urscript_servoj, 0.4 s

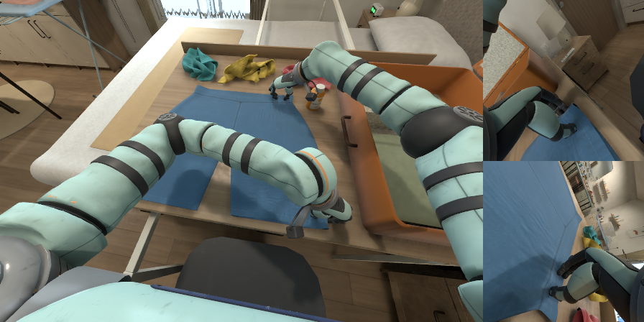R joints 87 32 -65 54 110 -58 -35, 693 -47 14, 30 -6 -95, 22 98 0, 23, tips 12 20 105, 17 53 104, 4 58 106. L joints 82 15 -70 117 81 -80 48, 271 -159 13, 0 0 -100, 2 100 0, 21, tips 13 -24 104, 18 -58 106, 4 -58 105. Torso joints 188. Base. Head 9 49. Camera 168 10 421, 49 10 -86, 15 -99 -3
servoj([1.5255, 0.5651, -1.1352, 0.9415, 1.9195, -1.0191, -0.6112]) # right
rq_move(182) # right
set_thumb([0.012, 0.020, 0.105]) # right
set_index([0.017, 0.053, 0.104]) # right
set_middle([0.004, 0.058, 0.106]) # right
servoj([1.4294, 0.2561, -1.2154, 2.0373, 1.4187, -1.3994, 0.8348]) # left
rq_move(187) # left
set_thumb([0.013, -0.024, 0.104]) # left
set_index([0.018, -0.058, 0.106]) # left
set_middle([0.004, -0.058, 0.105]) # left
set_torso([0.188])
set_base([0.000, 0.000, 0.0000])
set_head([0.1491, 0.8497])

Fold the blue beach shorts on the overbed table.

servoj([1.5258, 0.5576, -1.1375, 0.9366, 1.9151, -1.0170, -0.6092]) # right
rq_move(255) # right
set_thumb([0.018, 0.062, 0.085]) # right
set_index([0.017, 0.031, 0.095]) # right
set_middle([0.004, 0.044, 0.100]) # right
servoj([1.4229, 0.2632, -1.2185, 2.0449, 1.4136, -1.3982, 0.8339]) # left
rq_move(255) # left
set_thumb([0.017, -0.060, 0.086]) # left
set_index([0.017, -0.033, 0.095]) # left
set_middle([0.004, -0.045, 0.100]) # left
set_base([0.000, 0.000, 0.0002])
